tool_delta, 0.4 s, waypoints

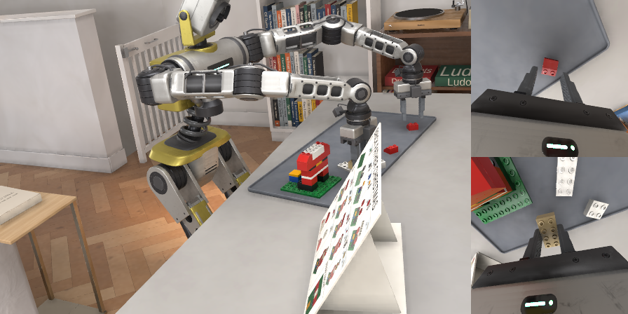R 270 655 1431, 0 100 0, 72 0 69, 30. L 515 664 1776, 0 100 0, 100 0 2, 46. Base. Camera 717, -5 38 92, 99 13 0

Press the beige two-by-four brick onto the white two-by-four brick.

R521477421500500452470 L500500500 B500500500
